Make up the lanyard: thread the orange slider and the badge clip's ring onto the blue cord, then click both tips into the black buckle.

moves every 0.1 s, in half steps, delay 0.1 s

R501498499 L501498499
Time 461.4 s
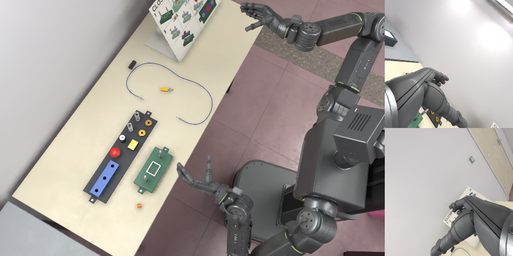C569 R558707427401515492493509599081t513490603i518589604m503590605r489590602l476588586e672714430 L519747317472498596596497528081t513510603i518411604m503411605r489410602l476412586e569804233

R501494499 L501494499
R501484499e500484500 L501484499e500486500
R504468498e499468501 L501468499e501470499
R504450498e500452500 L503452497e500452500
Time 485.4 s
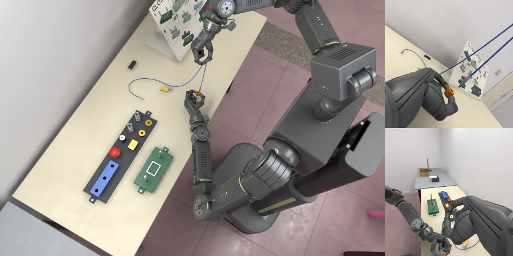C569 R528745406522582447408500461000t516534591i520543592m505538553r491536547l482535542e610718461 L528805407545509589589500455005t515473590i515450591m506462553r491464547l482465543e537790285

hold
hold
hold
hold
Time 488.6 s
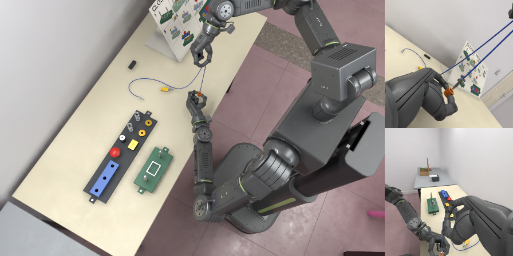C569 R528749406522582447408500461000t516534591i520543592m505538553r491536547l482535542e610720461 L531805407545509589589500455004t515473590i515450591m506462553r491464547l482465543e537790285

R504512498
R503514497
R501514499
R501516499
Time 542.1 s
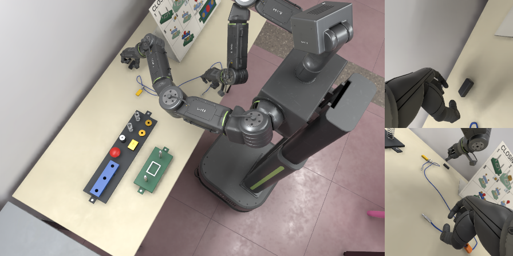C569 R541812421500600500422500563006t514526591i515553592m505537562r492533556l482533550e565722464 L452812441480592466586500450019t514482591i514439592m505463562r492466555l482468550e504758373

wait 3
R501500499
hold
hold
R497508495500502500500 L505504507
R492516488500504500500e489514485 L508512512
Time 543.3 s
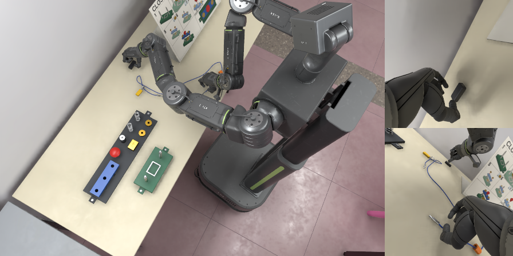C569 R538818418500600500426500567006t514526591i515553592m505537562r492533556l482533550e562727459 L454818446480592466586500450019t514482591i514439592m505463562r492466555l482468550e509759379

R500530494500502500500e498530496 L511522515e531498538
R501522499e501526499 L509518508
R503514500
hold
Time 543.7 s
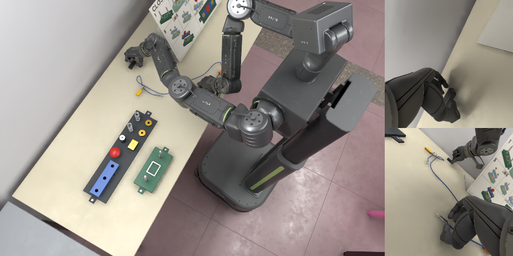C569 R538823417500600500426500567006t515526590i515553591m505537562r492533556l482533550e562731458 L455821448480592466586500450019t514482591i514439592m505463562r492466555l482468550e513759384

L504500498500500500500
hold
hold
Ri499501501
hold
Li500501499
Rt500505500i500496501
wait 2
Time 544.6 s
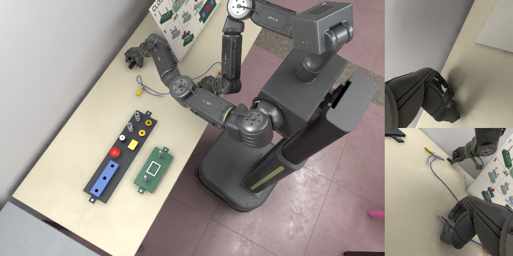C569 R538823417500600500426500567003t514528590i515551591m505537562r492533556l482533550e562731459 L455822448480592466586500450018t514482591i514440591m505463562r492466555l482468550e513759384

Ri500496501
Rt500502501i500496501
Ri500496501
Rt500503500i500496500
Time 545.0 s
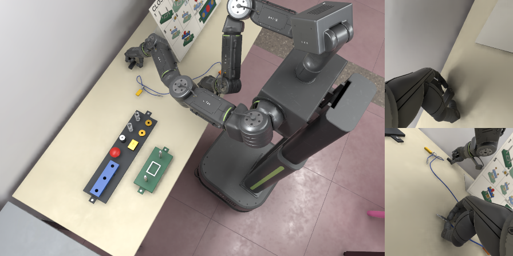C569 R538823418500600500426500568000t514531590i515548591m505537562r492533556l482533550e562731459 L455822448480592466586500450018t514482591i514440591m505463562r492466555l482468550e513759384

Rt500501499i500499499
Rt501504497i501496497m500500498r500500498l501500499
Rt502509495i502491495m500500497l501500498
Rr500500497
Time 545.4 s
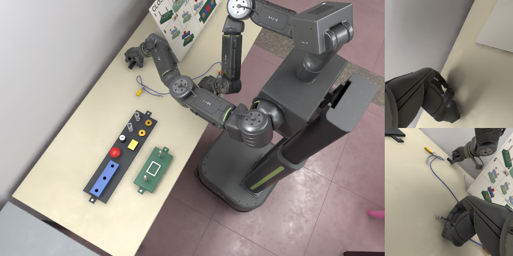C569 R538823417500600500426500568000t515533589i516546590m505537561r492533555l482533549e562731459 L455822448480592466586500450018t514482591i514440591m505463562r492466555l482468550e513759384

Rt501508496m500500497l501500498
Rr500500498l500500498
Rm500500497r500500498l500500498
Rr500500498l500500498
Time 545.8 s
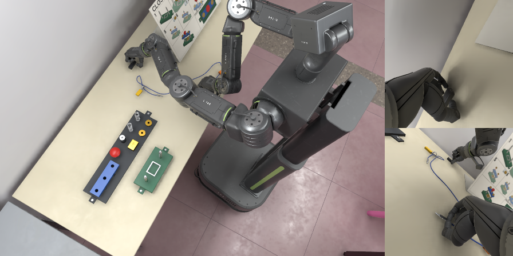C569 R538823417500600500426500567000t515533589i517544590m505537557r492533551l482533546e562731459 L455822448480592466586500450018t514482591i514440591m505463562r492466555l482468550e513759384

Rm500500497r500500498
Rr500500498l500501498 Lt500497500i500502501
Rm500500498r500500498 Lt500495500i500504501
Rm500501498r500501498 Li500505500
Rl500501499 Li501505500
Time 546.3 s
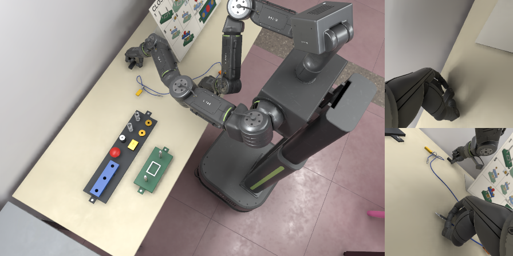C569 R538823417500600500426500567000t515533589i517544590m506537554r492533549l482534544e562731459 L455822448480592466586500450014t514479591i514442592m505463562r492466555l482468550e513759384

Lt501498500i501505500
Rr500501499l500501499 Li501505500
Lt500498500i500505500
Lt500497500i500505500
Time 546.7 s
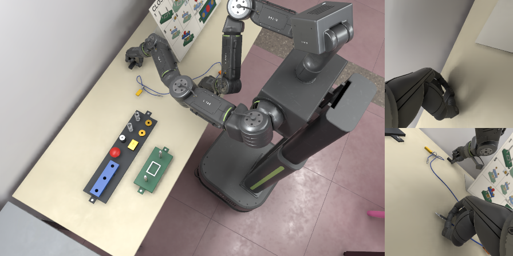C569 R538823417500600500426500567000t515533589i517544590m505538553r492535548l482535543e562731459 L455822448480592466586500450008t515477591i515448592m505463562r492466555l482468550e513759384

Rr499501499 Lt500497498i500503498
Lt501490495i502509494m500500498r500500498l501499499
Lt501484492i503515490m500500497l501500498
Rr500501500 Lr500500497l501500498
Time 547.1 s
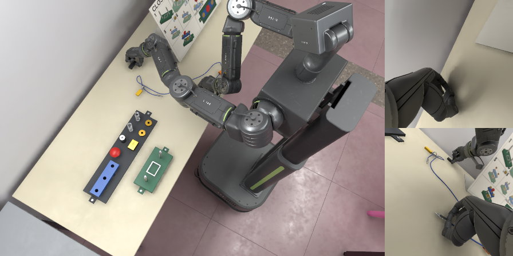C569 R538823417500600500426500567000t515533589i517544590m505538553r491535547l482535543e562731459 L455822448480592466586500450007t515475590i515449591m505463560r492466554l482467549e513759384

Lt501490496i502510495m500500497l501500498
Lt501494497i500507496r500500498l501500498
Lm500500497r500500498l500500498
Lr500500498l500500498
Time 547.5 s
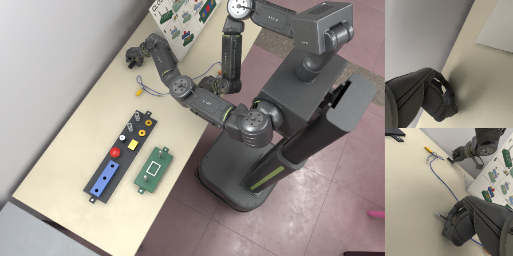C569 R538823417500600500426500567000t515533589i517544590m505538553r491536547l482535543e562731459 L455822448480592466586500450007t515475590i515449591m505463557r492466551l483467546e513759384

Lm500500497r500500498l500500498
hold
L501498499m500500498r500499498l500499499
hold
Lm500499498l500499499
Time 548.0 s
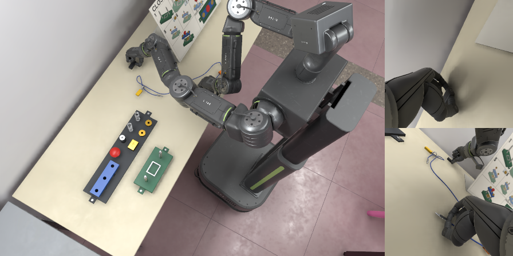C569 R538823417500600500426500567000t515533589i517544590m505538553r491536547l482535543e562731459 L455822448480592466586500450007t515475590i515449591m505463554r492466549l483467544e513759384

hold
Rt501507496i501494497m500500501 Lr499499499l500499499
Rt500502499i500500499m500499504r500498502l501499503
Rt500495500i499506501m500498507r500499504l501498506
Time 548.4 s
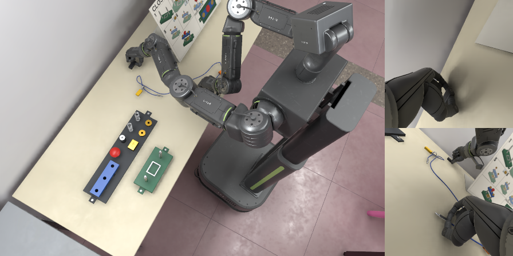C569 R538823417500600500426500567000t515533589i517544590m505538553r491536547l482535543e562731459 L455822448480592466586500450007t515475590i515449591m505462552r492465548l482466543e513759384

Rt500493501i498508502m500500505r500499505l500499504
Rt500492502i498508503m500500505
Rt499494502i498508503m500500504l500500501
Rt499495501r500500502l500500501
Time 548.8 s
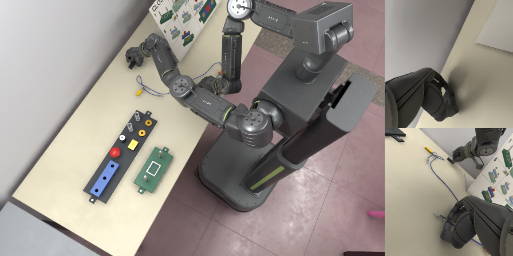C569 R538823417500600500426500567003t515528590i516550590m506537560r492534552l482534548e562731458 L455822448480592466586500450007t515475590i515449591m505462552r491465547l482465543e513759384

Ri498506502l500500501
Rt500497501i498505502r500500502l500500501
Rt500501500i499500500r500499502l501499501
Rt501505499i501495499m500500498r500499500l501500500
Rt501509497i501492497m500500497r500500498l501500498
